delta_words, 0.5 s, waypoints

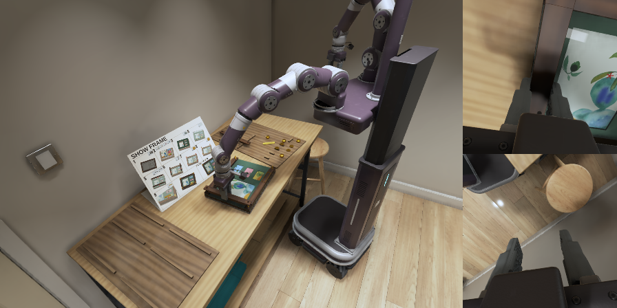R 560 552 1469, -1 100 0, -49 -1 87, 50. L -97 809 779, -1 100 0, 49 0 87, 24. Base. Camera 870, -6 60 80, 100 9 0

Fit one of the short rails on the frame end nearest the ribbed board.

R right 0 L left 1 down 13 near 1 close 10 B500500500
